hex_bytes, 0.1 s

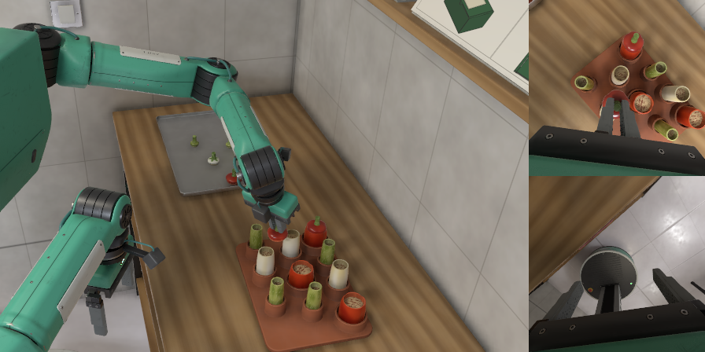R -229 814 752, 0 100 0, -19 0 -98, 110. L 69 841 1020, 21 93 31, 82 1 -58, 11. Base. Camera 1854, 3 57 82, 100 -5 0

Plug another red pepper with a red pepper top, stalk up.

80180780180080080000079D86283F800800800EDA800800800
